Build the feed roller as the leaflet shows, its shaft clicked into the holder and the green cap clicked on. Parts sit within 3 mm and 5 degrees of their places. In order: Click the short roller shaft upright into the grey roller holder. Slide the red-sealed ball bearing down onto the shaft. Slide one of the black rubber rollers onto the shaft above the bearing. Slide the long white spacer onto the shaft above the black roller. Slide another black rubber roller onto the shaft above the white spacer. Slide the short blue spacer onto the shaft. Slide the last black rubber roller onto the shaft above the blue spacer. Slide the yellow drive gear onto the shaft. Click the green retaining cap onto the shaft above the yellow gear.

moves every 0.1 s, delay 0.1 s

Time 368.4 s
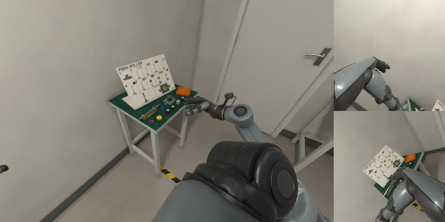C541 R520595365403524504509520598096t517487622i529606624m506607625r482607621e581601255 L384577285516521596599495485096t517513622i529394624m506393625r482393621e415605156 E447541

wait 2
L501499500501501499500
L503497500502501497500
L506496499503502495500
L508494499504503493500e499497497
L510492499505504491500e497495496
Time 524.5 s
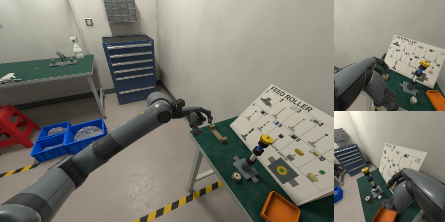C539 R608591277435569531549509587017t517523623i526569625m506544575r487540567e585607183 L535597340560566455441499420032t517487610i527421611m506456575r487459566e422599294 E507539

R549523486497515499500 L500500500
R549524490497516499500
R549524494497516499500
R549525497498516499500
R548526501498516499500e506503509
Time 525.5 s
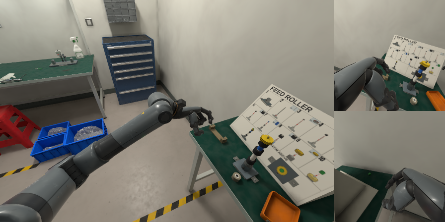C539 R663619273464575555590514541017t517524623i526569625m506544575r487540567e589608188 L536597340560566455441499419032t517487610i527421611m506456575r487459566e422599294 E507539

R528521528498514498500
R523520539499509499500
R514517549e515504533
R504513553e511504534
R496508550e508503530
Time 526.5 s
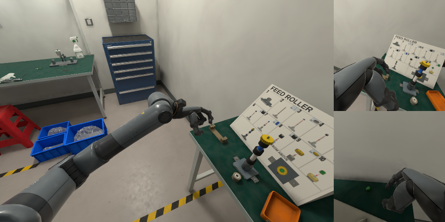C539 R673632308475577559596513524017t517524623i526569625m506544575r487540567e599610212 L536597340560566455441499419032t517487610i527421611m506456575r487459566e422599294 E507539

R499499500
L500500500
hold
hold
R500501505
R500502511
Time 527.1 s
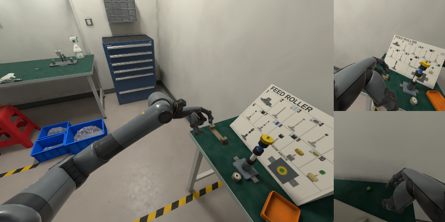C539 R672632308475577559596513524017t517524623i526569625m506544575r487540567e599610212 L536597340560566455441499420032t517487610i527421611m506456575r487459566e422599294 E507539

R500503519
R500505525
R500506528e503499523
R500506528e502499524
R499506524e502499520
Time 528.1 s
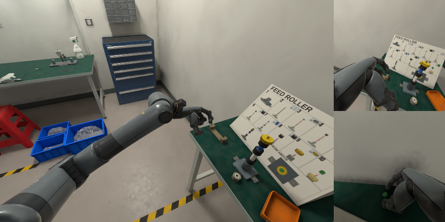C539 R672639330476577559596512524015t517525623i525568625m506544575r487540567e601609228 L536597340560566455441499419032t517487610i527421611m506456575r487459566e422599294 E507539

R498504504t500504500i500494500
Rt500504500i500494500
Rt500504500i500494500
Rt500504500i500494500
Rt499505500i499494500
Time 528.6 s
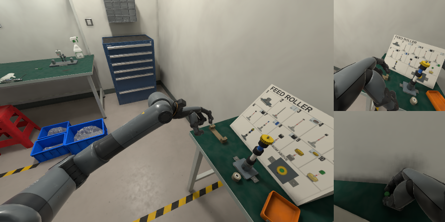C539 R671640331475577559596512524005t517530624i525559625m506544575r487540567e601609230 L536597340560566455441499419032t517487610i527421611m506456575r487459566e422599294 E507539

Rt500503499i500497499
Rt500507498i499493497m500500498r500500498
Rt500511496i499490495m500500497r500500497
hold
Rt501512497i499490497m500500497r500500497
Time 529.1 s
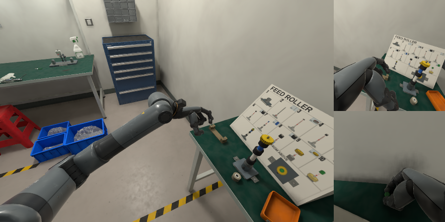C539 R671640331475577559596512524004t517530624i524556625m506544573r487540565e601609230 L536597340560566455441499419032t517487610i527421611m506456575r487459566e422599294 E507539

Rm500500497r500500497
Rm500500497
R501501499i499490496m500500497r500500497
R501498496
R502493490m500500497r500500497
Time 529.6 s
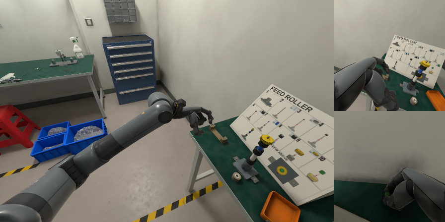C539 R671640331475577559596513524003t516531624i524556625m506544568r487540560e601609230 L536597340560566455441499420032t517487610i527421611m506456575r487459566e422599294 E507539

R504486482500499500500t502510498i499492497m500500497r500501497
R505483473500498500500t503507499i500495498m500500497r500501498e501499482
R507482463500496500500t503505499i500496499m500500499r500501500e501499477
R509485456500494500500t503506499i500494498m500500501e501497473
R510484452500493500500t502507498e501495471
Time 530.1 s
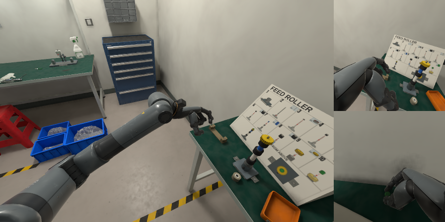C539 R674633317473577558595512527003t517531624i524558625m506544565r487542558e602609221 L536597340560566455441499420032t517487610i527421611m506456575r487459566e422599294 E507539

R507481451500493500500t501508498i499491497m500501500e500494471
R498476453500493500500t501509497i499490496m500501499r500501499e498495469
R488472458500493500500t502510497i499489496m500501498e495495469
R477468466500492500500t502511497i499489496e493496471
R469465474500492501500t503511497r500500499e493496474
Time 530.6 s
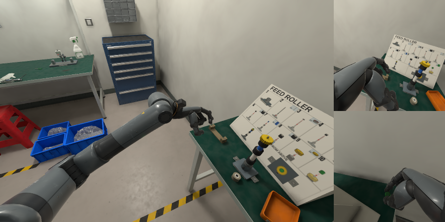C539 R673621292467577554591512539003t516532623i524557625m506545565r486543557e601607205 L536597340560566455441499420032t517487610i527421611m506456575r487459566e422599294 E507539

R464464481500492501500m500500499e493496477
R461465485500493501500e493496480
R460465486499493501500e493496482
R460465486499493501500e495495484
R460464487500493501500e496495486
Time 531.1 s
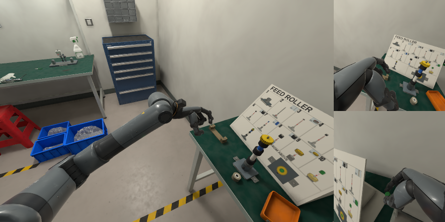C539 R655604283461577550586512549003t516532623i524557625m506545563r486542557e596604192 L536597340560566455441499420032t517487610i527421611m506456575r487459566e422599294 E507539

R459465489500493501500e497495488
R457467494500492501500e500495492
R456469500500492501500e503495497
R455473508500491501500e507495502
R454478516500490501500e511495507
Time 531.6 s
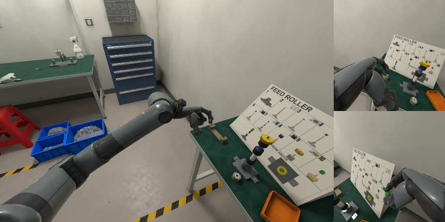C539 R632585279455577544579512560003t516532623i524557625m506545563r486542557e595602187 L536597340560566455441499420032t517487610i527421611m506456575r487459566e422599294 E507539

R455484526500490501500e515495514
R458490533500490500500e518495519
R463497539500490500500e519495523
R466502543500490501500e519494527
R469506545500491501500e518494530
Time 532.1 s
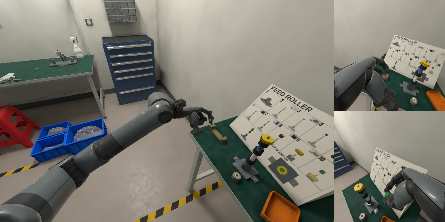C539 R609578293447577535567513573003t516532623i524557625m506545563r486542557e603599194 L536597340560566455441499419032t517487610i527421611m506456575r487459566e422599294 E507539

R472508545501492500500
R476507541501493500500
R480506535501494500500
R486505525500496500500
R491503516501498500500
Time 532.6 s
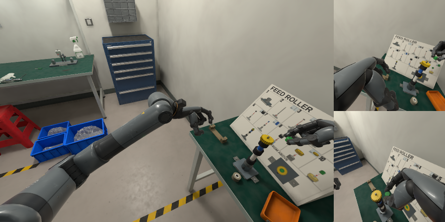C539 R594582315442577526554513583003t516532623i524557625m506545563r486542557e612595210 L536597340560566455441499419032t517487610i527421611m506456575r487459566e422599294 E507539

R496501507501499500500t504509498i499490497
Rt504506499i500493498
Rt503505499i499494498m500499502r500500501
R500500500m500499503r500499502
Rr500499503
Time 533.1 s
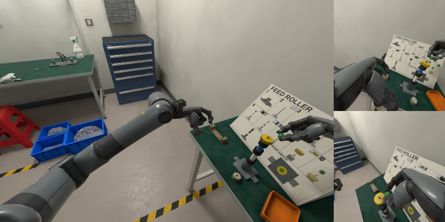C539 R592582318442577525553513584004t518531624i524557625m506545564r486542557e613594213 L536597340560566455441499419032t517487610i527421611m506456575r487459566e422599294 E507539

Rm500500502
hold
hold
R497500501
R493500503
R488501505
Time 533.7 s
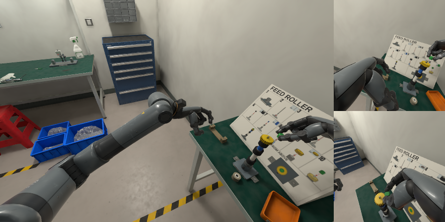C539 R591582319442577525553513584004t518531624i524557625m506544567r487542560e613594213 L536597340560566455441499420032t517487610i527421611m506456575r487459566e422599294 E507539

R486502506501500500500
R488501505e499503506
R491501503
R495502502
R498504501
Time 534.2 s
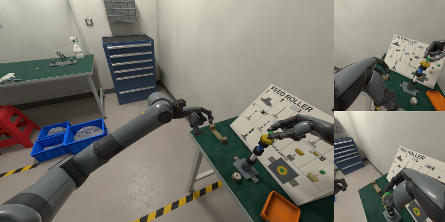C539 R585583321442577526553512584004t518531624i524557625m506544567r487542560e613595216 L536597340560566455441499419032t517487610i527421611m506456575r487459566e422599294 E507539

R500506500
R500506499t500506499m500500501
R500506500
R500505500
R501503500
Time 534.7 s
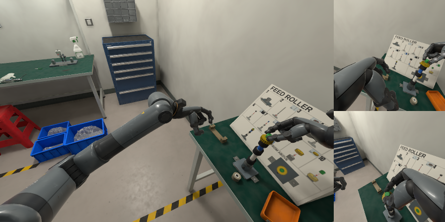C539 R585586321442577526553512584004t517531624i524557625m506544568r487542560e612596215 L536596340560566455441499420032t517487610i527421611m506456575r487459566e422599294 E507539

hold
Rt501507498
Rt501508498m500500499
Rt501509497i499492497m500500498r500500499
Rt501510497m500500497r500501498
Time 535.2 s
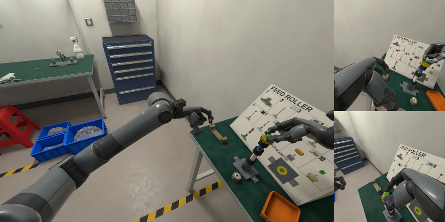C539 R585586321442577526553512584004t517531624i524557625m506544568r487542560e612596214 L536597340560566455441499419032t517487610i527421611m506456575r487459566e422599294 E507539

Rt501511497i499490496
Rt502512497i499489496m500501498r500501498
Rt501509498i499492497
Rt501503499i500498499m500500501r500500501
Rt500499500i500501500
Rt500499500i500501500
